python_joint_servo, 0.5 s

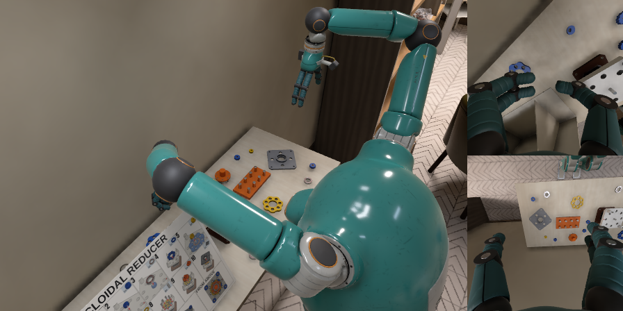R joints 8 131 25 108 135 -93 -58, 328 -335 390, 0 0 -100, 0 100 0, 126, tips 0 -75 146, 12 74 147, -12 74 147. L joints 122 39 -126 79 -51 56 -89, 542 127 127, 1 1 -100, -67 -74 -1, 28, tips 0 24 130, 12 -22 131, -12 -22 131. Torso joints 472. Base. Camera -83 642 1082, 43 -59 -69, -82 -58 -2
right.servo_j([0.145, 2.286, 0.441, 1.884, 2.357, -1.630, -1.005])
right.gripper.move(0.126)
right.move_thumb(0.000, -0.075, 0.146)
right.move_index(0.012, 0.074, 0.147)
right.move_middle(-0.012, 0.074, 0.147)
left.servo_j([2.134, 0.681, -2.205, 1.385, -0.888, 0.982, -1.547])
left.gripper.move(0.028)
left.move_thumb(0.000, 0.024, 0.130)
left.move_index(0.012, -0.022, 0.131)
left.move_middle(-0.012, -0.022, 0.131)
torso.move(0.472)
base.move(0.000, 0.000, 0.000)

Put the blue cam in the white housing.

right.servo_j([0.147, 2.286, 0.442, 1.886, 2.358, -1.630, -1.003])
left.servo_j([2.118, 0.586, -2.158, 1.287, -0.872, 1.026, -1.520])
left.move_thumb(0.000, 0.023, 0.130)
